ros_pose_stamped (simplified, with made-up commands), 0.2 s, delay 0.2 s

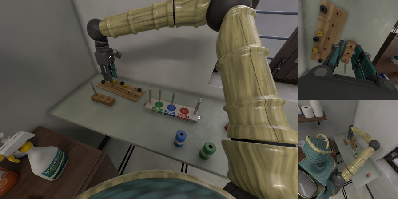R 739 62 1100, 0 -1 -100, -84 55 -1, 31. Base. Head -13 44. Camera 131 -19 1463, 70 -17 -69, -23 -97 0
pose: {position: {x: 0.7392, y: 0.0621, z: 1.1000}, orientation: {x: 0.475, y: -0.880, z: 0.003, w: 0.000}}
gripper: {position: 0.0315}
base: {forward: 0.0000, left: 0.0000, turn_left: 0.000}
head: {pan: -0.234, tilt: 0.760}

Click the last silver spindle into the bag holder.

pose: {position: {x: 0.7772, y: 0.1493, z: 1.0971}, orientation: {x: 0.475, y: -0.880, z: 0.003, w: 0.000}}
